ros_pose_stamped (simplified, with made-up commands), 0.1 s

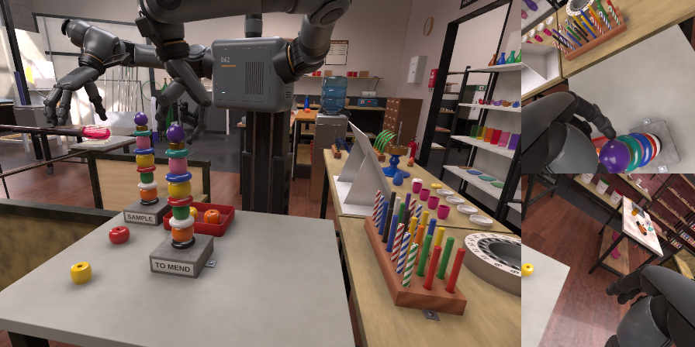R 552 -250 308, 0 0 -100, 100 0 0, 96, tips 17 -13 122, 29 106 123, 6 107 125, -18 107 121. L 579 102 310, 18 -37 -91, 55 -73 40, 27, tips 17 -16 123, 26 -76 125, 6 -43 75, -13 -40 67. Camera 1006 491 401, -86 -40 -31, -43 90 3
right_pose: {position: {x: 0.5518, y: -0.2498, z: 0.3080}, orientation: {x: -0.707, y: -0.707, z: 0.000, w: 0.001}}
right_gripper: {position: 0.0960}
right_thumb: {thumb_x: 0.0168, thumb_y: -0.0127, thumb_z: 0.1219}
right_index: {index_x: 0.0291, index_y: 0.1060, index_z: 0.1235}
right_middle: {middle_x: 0.0056, middle_y: 0.1070, middle_z: 0.1246}
right_ring: {ring_x: -0.0180, ring_y: 0.1068, ring_z: 0.1211}
left_pose: {position: {x: 0.5793, y: 0.1021, z: 0.3105}, orientation: {x: 0.929, y: 0.305, z: 0.031, w: 0.207}}
left_gripper: {position: 0.0274}
left_thumb: {thumb_x: 0.0168, thumb_y: -0.0160, thumb_z: 0.1233}
left_index: {index_x: 0.0262, index_y: -0.0763, index_z: 0.1248}
left_middle: {middle_x: 0.0056, middle_y: -0.0435, middle_z: 0.0750}
left_ring: {ring_x: -0.0131, ring_y: -0.0402, ring_z: 0.0666}

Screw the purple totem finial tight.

right_pose: {position: {x: 0.5519, y: -0.2495, z: 0.3080}, orientation: {x: -0.707, y: -0.708, z: 0.000, w: 0.000}}
left_pose: {position: {x: 0.5802, y: 0.1002, z: 0.3102}, orientation: {x: 0.830, y: 0.517, z: 0.080, w: 0.194}}
left_gripper: {position: 0.0271}
left_thumb: {thumb_x: 0.0168, thumb_y: -0.0163, thumb_z: 0.1233}
left_index: {index_x: 0.0262, index_y: -0.0761, index_z: 0.1247}
left_middle: {middle_x: 0.0056, middle_y: -0.0436, middle_z: 0.0746}
left_ring: {ring_x: -0.0133, ring_y: -0.0403, ring_z: 0.0661}
